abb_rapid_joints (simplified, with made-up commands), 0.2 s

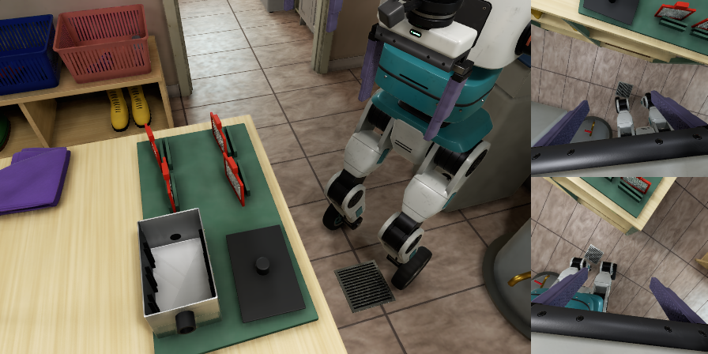R joints -10 135 44 121 -39 87 -128, 300 -221 274, 0 0 -100, 0 -100 0, 128. L joints 126 30 -99 94 121 -97 64, 424 118 260, 0 0 -100, 0 -100 0, 128. Torso joints 347. Base. Camera 935 356 669, -44 -50 -75, -76 65 1
T_ROB_R: MoveAbsJ [-10.4,135.1,44.0,121.3,-38.8,86.5,-127.9], v10, fine, tool0;
T_ROB_R: g_MoveTo 128.0;
T_ROB_L: MoveAbsJ [125.6,29.5,-99.0,93.9,121.5,-97.0,64.0], v10, fine, tool0;
T_ROB_L: g_MoveTo 128.0;
Set_torso [347.3];
Set_base [0.0,0.0,0.0];

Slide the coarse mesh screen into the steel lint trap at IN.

! wait
